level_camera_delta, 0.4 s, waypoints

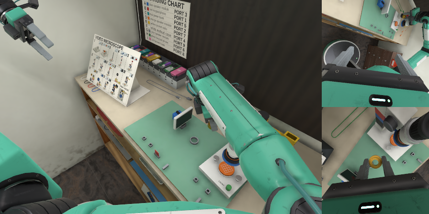R 173 466 411, 31 95 1, -1 1 -100, 33. L -384 245 553, 62 76 -22, 56 -62 -54, 110. Camera 651, -2 68 73, 100 3 0

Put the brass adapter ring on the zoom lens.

R525415450501484498490 L500500500
